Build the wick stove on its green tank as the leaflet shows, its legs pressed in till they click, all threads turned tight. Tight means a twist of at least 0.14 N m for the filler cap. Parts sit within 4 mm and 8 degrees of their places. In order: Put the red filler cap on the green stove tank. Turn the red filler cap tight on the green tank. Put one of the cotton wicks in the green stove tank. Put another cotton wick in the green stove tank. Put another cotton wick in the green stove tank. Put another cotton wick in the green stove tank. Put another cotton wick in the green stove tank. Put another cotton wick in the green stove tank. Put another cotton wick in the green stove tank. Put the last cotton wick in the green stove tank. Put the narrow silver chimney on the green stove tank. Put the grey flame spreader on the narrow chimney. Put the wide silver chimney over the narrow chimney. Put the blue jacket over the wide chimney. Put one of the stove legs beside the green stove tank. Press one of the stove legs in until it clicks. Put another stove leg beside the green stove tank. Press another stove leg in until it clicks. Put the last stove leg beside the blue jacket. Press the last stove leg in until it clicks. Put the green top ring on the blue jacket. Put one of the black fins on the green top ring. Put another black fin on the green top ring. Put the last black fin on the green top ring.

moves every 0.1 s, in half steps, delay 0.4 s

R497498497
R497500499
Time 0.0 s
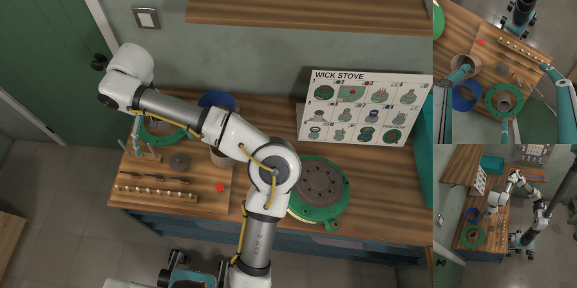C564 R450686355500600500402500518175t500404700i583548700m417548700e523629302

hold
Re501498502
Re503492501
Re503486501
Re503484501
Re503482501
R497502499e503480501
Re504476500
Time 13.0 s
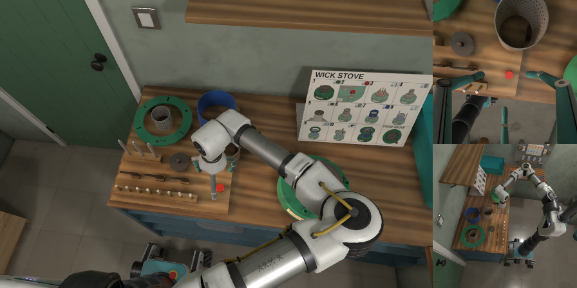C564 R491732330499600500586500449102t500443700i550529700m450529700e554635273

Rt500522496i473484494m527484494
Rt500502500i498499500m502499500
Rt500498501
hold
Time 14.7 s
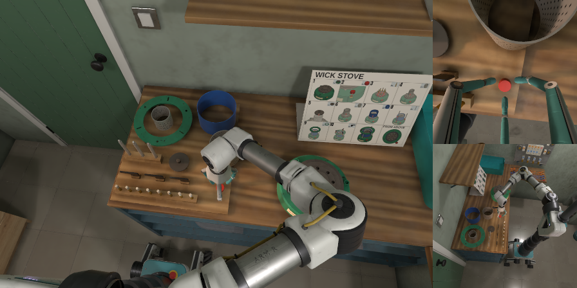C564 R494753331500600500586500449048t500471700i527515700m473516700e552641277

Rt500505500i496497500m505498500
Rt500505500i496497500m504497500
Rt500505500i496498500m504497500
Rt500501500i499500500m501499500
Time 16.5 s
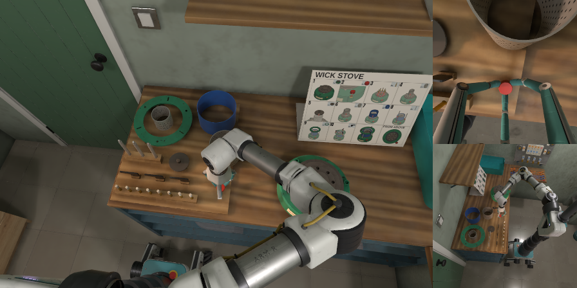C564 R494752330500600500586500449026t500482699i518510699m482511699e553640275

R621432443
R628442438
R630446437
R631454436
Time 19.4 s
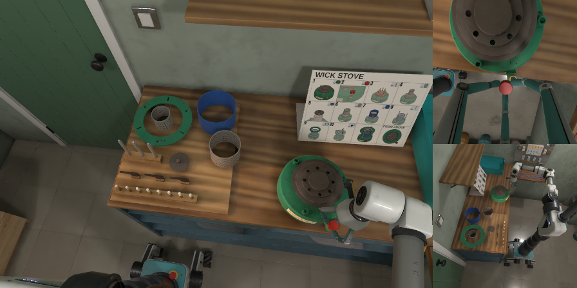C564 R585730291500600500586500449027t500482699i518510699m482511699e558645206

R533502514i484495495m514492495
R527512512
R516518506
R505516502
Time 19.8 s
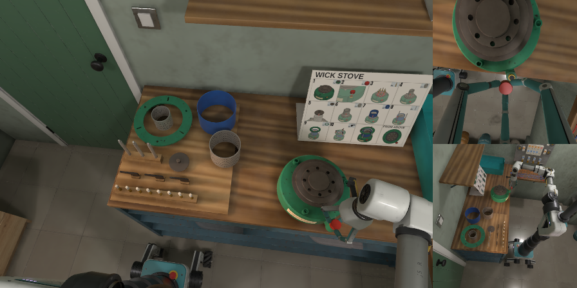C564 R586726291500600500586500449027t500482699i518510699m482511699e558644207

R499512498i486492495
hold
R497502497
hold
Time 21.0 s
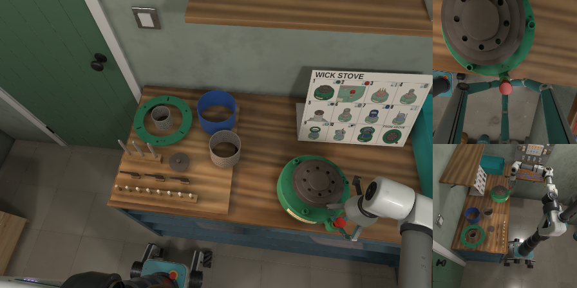C564 R590731293500600500586500449027t500483699i517511699m482511699e559643210

R496518500
R496516500
hold
hold
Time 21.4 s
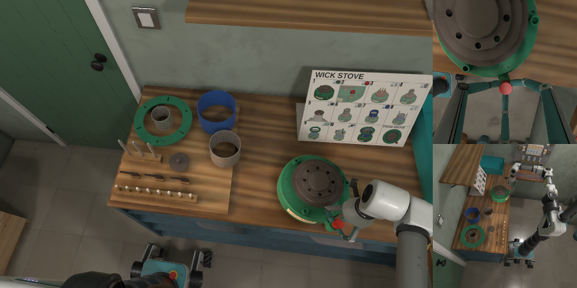C564 R590735293500600500586500449027t500482699i518510699m482511699e559644210

Ri485494495m514491495
R498506495
hold
hold
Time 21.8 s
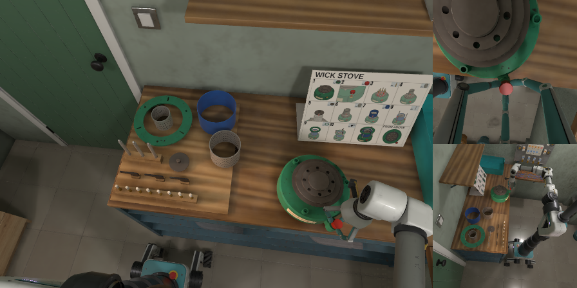C564 R590737293500600500586500449026t500483699i518510699m482512699e559644211

hold
hold
hold
R499506494499504498500i484495495m515493495
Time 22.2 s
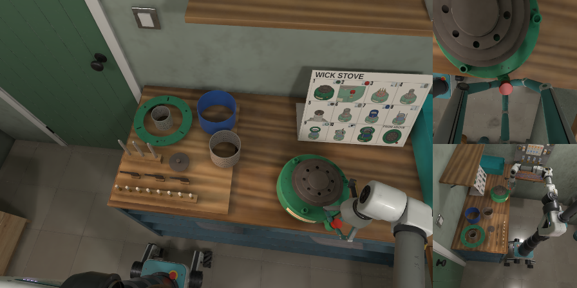C564 R590737293500600501586501449026t500483699i518510699m482511699e559644211

R499506492499522498500
R499506492497548499500
R500506491498582501500
R500506491498612501500
R500506491498634501500i484497495m514491495e501502506
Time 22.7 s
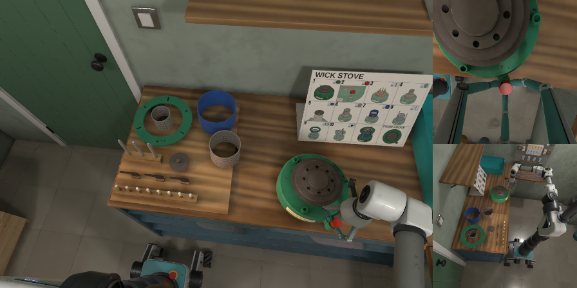C564 R590737294500600501585501447027t500482699i518510699m482511699e559644211

R500504491497644499500e501506506
R501500493497650499500t500513496i487497497m510493497
R500498491499650498500
R500500491500652500500
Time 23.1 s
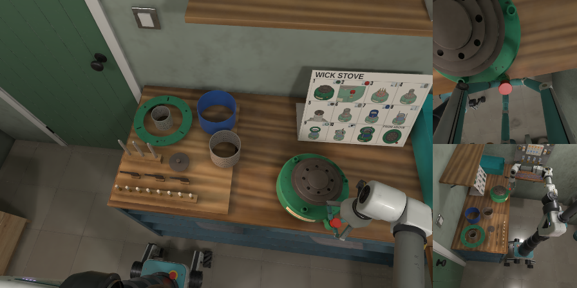C564 R590738294500600501551501414026t500479700i517509698m485510698e559644211

R499500492500650500500i490496497e501500502
R499500492500652500500e502502504
R499498494498650501500e501504506
R501498493498652501500i492495497m514493495
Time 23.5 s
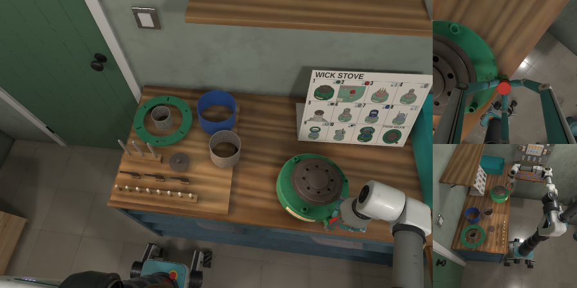C564 R590738294500600500477500403026t500479700i515510698m482509699e559644211

R501498493498650501500
R500498491497652499500t500512496i493493497m514491495
R500498491497650499500e500498500
R500498491499652498500i492491497e501504502
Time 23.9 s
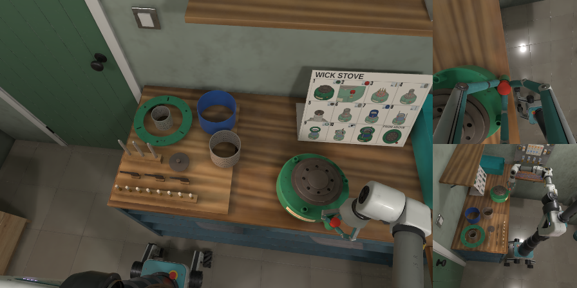C564 R590738294499600501415500447026t500480699i514510698m482510699e559644211

R500498491499650498500e501504502
R500498491500652500500e501502502
R499498494498650501500e501500506
R499498494498652501500t500509498i491490496m512487495
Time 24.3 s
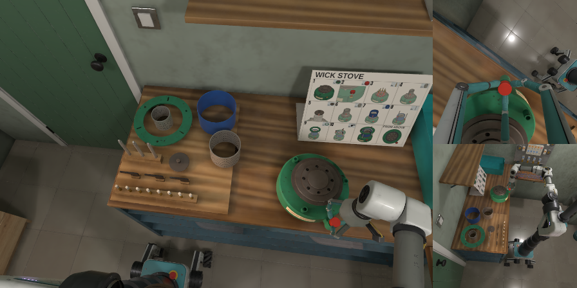C564 R590738294500600500402500521026t500482699i515511699m482512699e559644211

R499498494498648501500
R501498493499630498500
R500498491499606498500
R500498491499570498500
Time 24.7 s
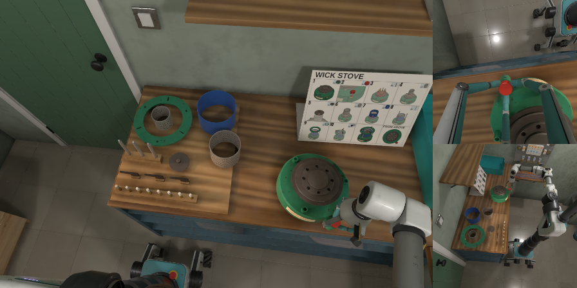C564 R590738294499600501445499584026t500483698i517511699m483513699e559644211

Rt500510497i488492496m510486496
hold
hold
hold
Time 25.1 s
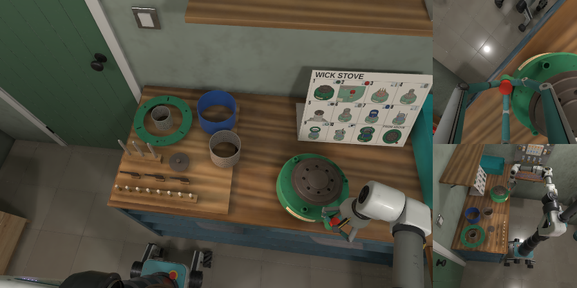C564 R590738294500600501502499600026t500483699i519510699m484512699e559644211

hold
R499498494498490501500t500507498i490494497m507490497
R499498494498474501500t500503499i497498499m502496499e501508506
R499498494497436499500t500499500i501500500m499500500
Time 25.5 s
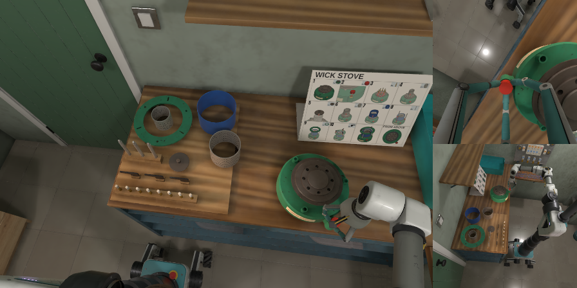C564 R590738294500600501509499600026t500483699i519510699m484512699e559643211

R499498494499398498500i501500500m499500500
R499498494499368498500t500498500i502499500m499501500
R498498495500352500500t500497500i501499500m499501500
R497496497500346500500t500494500i503501500m497503500e501502506
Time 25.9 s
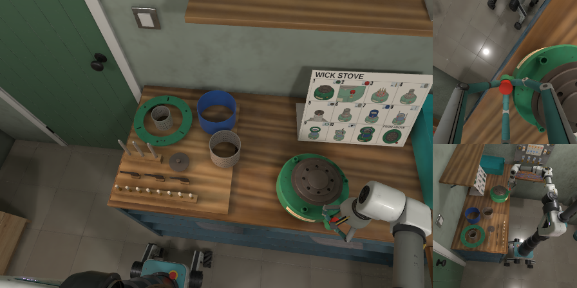C564 R590738293500600500498500600028t500482699i519512699m483512699e559644211

R495496498500344500500t500494501i503502500m497502500
R496496500500344500500i501501500m497501500
R497496497500344500500t500498500
R497496499500344500500m500499500e501502506
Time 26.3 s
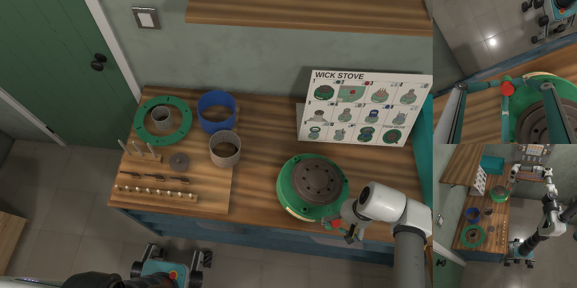C564 R590738293500600500433500575035t500478699i522512700m479514700e559644211

R497496499500344500500m501499500
R497496499500344500500
R497496497500344500500m501499500
R497496497500342500500e500500500
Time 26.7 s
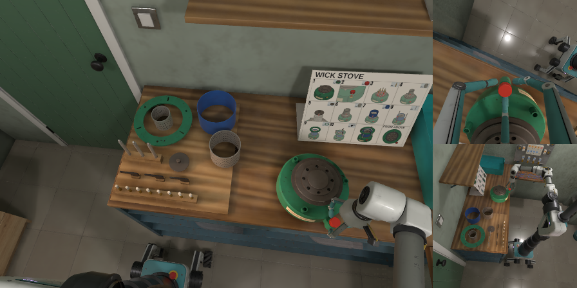C564 R590738293500600500400500503041t500474699i523513700m476515700e559644211

R497496497502342499500
R497498499502344499500
R497498497500344500500e500504504
R497496499500344500500
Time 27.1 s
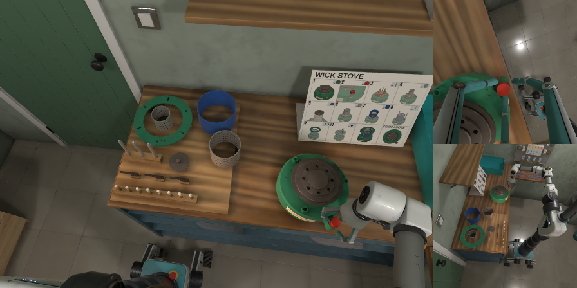C564 R590738293500600500429500429040t500474699i523513700m477514700e559644211

R496496500500344500500
R497498497500344500500
R497498497500344500500e501502506
R497496497500344500500
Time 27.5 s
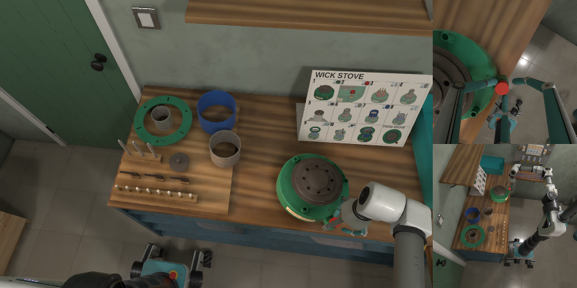C564 R590738293500600500503500400040t500473699i523513700m477513700e559644211

R497496497500344500500
R497496497500344500500
R497496497500342500500e501500502
R497496499500342500500
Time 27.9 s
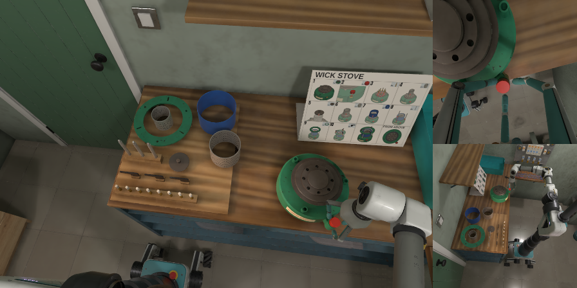C564 R590738293500600500575500433040t500473699i523513700m477513700e559644211

R497496499500346500500
R497498499500366500500
R497496499500392500500e501502506
R497498499500430500500
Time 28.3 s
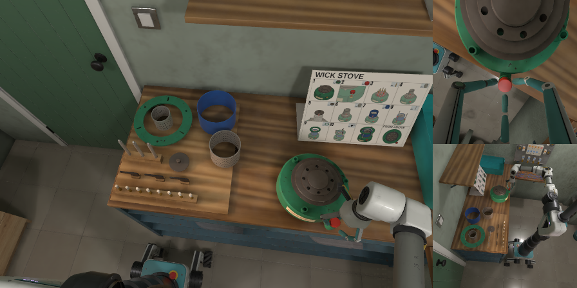C564 R590738293500600500600500509040t500474699i523513700m477513700e559644211

hold
R497498497500484500500
hold
Ri500499500
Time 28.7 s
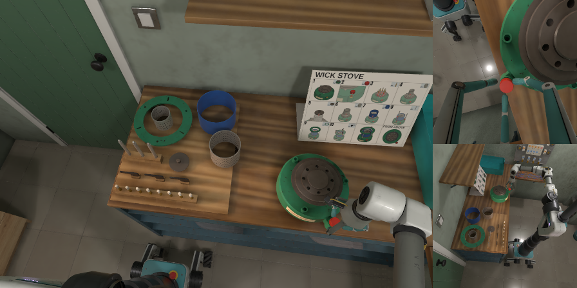C564 R590738293500600500576500565040t500474699i523514700m477513700e559644211

R497496497
Rt500502500m502498500
R495494502500502500500t500508500m507496500
R492492506500504500500t500511500i500499500m510494500
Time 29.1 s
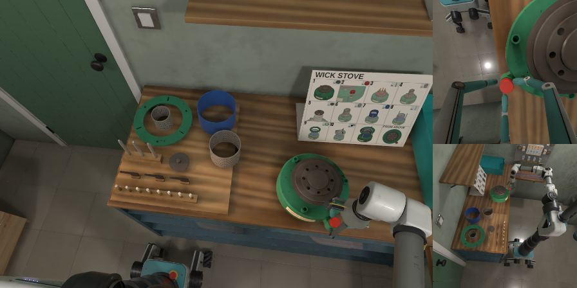C564 R590738293500600500571500570041t500474699i523514700m477513700e559644211

R490492507500508500500t500501500i495496499m503498499
R492494506500514500500t500505498i485492497m508495497
R493494503500526500500t500508496i483491495m511494495
R496496500500544500500t500507498i488494497m511495497
R496494500500576500500t500505499i491495498
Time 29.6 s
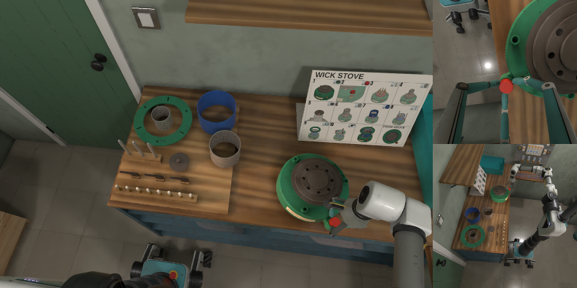C564 R590738293500600500572500569030t500481700i523513700m484509700e559644211

R497494499500608500500i491495497e500502504
R497494499500634500500
R497496499500646500500i490496497m510495497
R497496499500652500500
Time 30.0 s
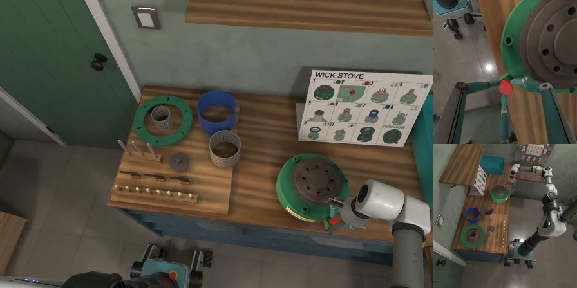C564 R590738294500600500584500554027t500481699i519510699m483509699e559643212

R496496500499654498500e500504504
R497496499499654498500
R497496499499654498500
R497494499502654499500
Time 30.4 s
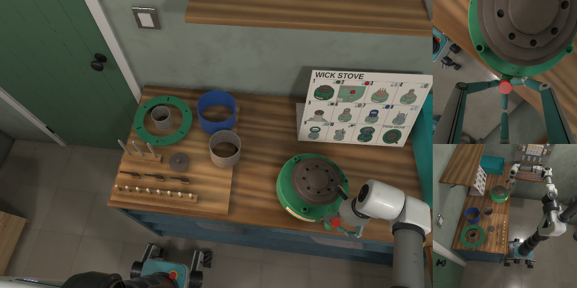C564 R590738294499600500599501486027t500480699i519510699m483509700e559643212

R497494499502654499500
R497494497500654500500e500502504
R498496496500654500500
R498496496500654500500
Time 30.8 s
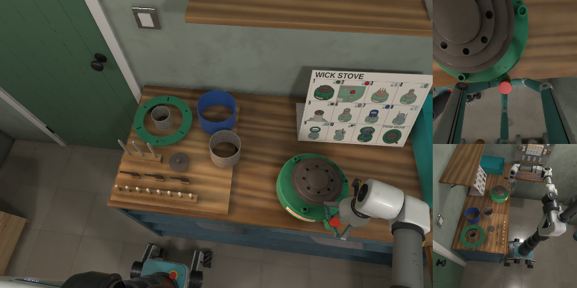C564 R589738294500600500559500419027t500480699i519510699m483509700e559644212

R498496496500654500500
R497494497500654500500e501500502
R497494497500654500500t500508497i488495496m512495495
R497494497500654500500t500509497i486494496m513494495
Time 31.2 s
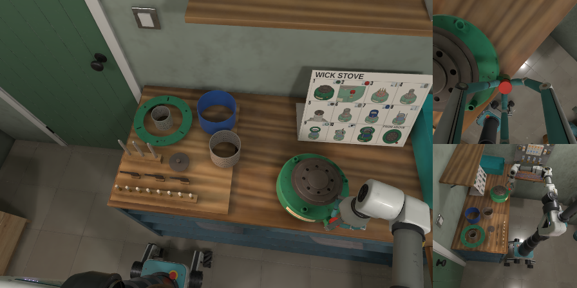C564 R590738294500600500483500401027t500480699i519510699m483509700e559644212

R496494495498654501500t500508498i488495497m512495496e500502504
R496494495498654501500t500509498i486495496m513494496
R496494495500654500500i486494496m514494495
R496494495500654500500t500509497i486494495
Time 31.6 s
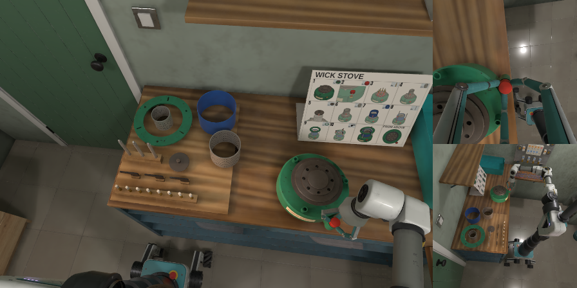C564 R590738294500600501417500444027t500480699i519510699m483508699e559644212

R494494496500654500500e501504506
R494494496500654500500
R495494498500654500500
R495494498500654500500
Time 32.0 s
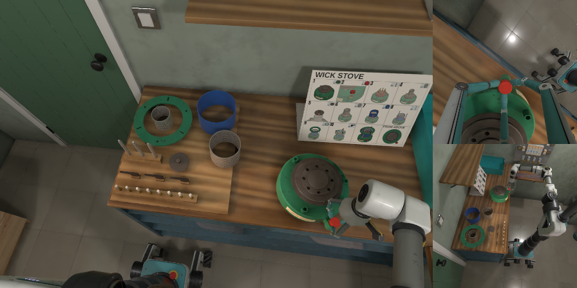C564 R590738294500600500402500520027t500481699i518510699m482508699e559644212

R495494498500650500500
R495492498500632500500e501502506
R495492498500606500500t500506498i489494496m514495495
R495492498500570500500t500504499i491495497m511497496
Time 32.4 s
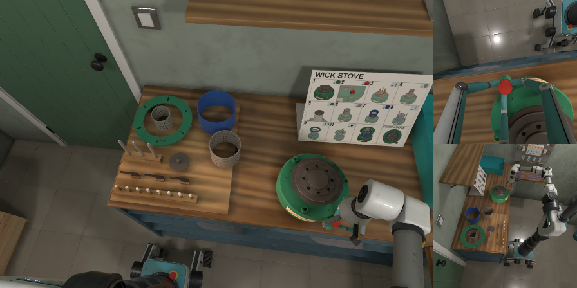C564 R590738294500600500446500584027t500481698i518510699m482508699e559644212

hold
Ri490496497m511495496
hold
hold
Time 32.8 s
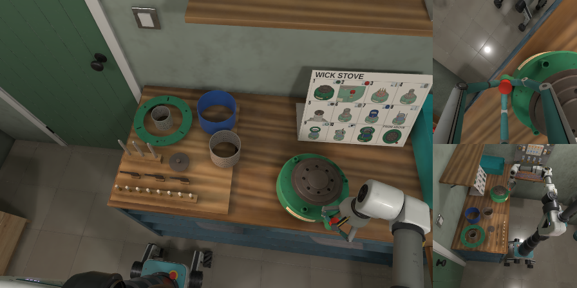C564 R590738294500600500504500600027t500481698i518510699m483509699e559644212

hold
R496494500502488499500t500504499i493497498m509496497
R496494500502472499500t500501500i498499499m503499499
R495494498500434500500t500499500i501500500m500501500
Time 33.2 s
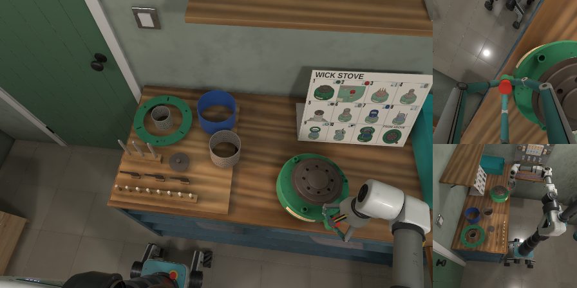C564 R590738294500600499512501599028t500481699i518510699m482510699e559644212

R495494498500396500500t500499500i501501500m499501500
R495494498500366500500t500498500i502501500m499502500e501504506
R497496497500352500500t500498500i503502500m499502500
R498498496500346500500t500497500i503502500m498502500
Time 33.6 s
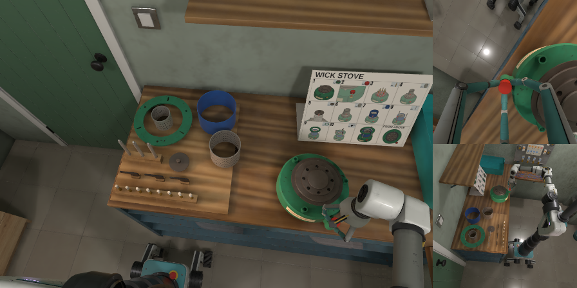C564 R590738294500600500500500600029t500480699i519511699m481509700e559644212

R499498498500344500500
R497498499500342500500m498501500e501500506
R497496499500342500500t500499500
R497498497500342500500t500499500
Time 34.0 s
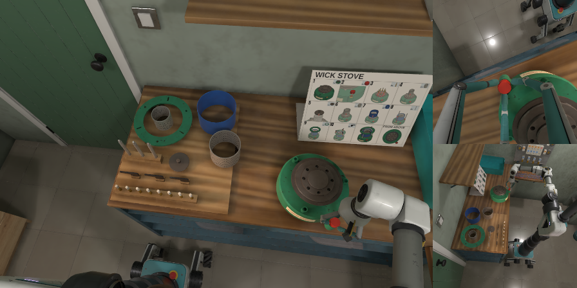C564 R589737294500600500434500575035t500477699i522512699m479512700e559644211

R497496497500342500500
R497498497500342500500t500499500e501502506
R497496499500342500500
R497498497500344500500
